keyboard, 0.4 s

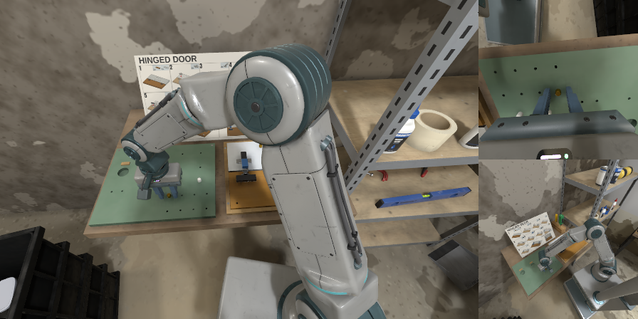R -214 573 340, 0 100 0, -100 0 -8, 30. Base. Camera 587, 0 77 64, 100 0 0

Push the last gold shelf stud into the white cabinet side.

> d1 x30
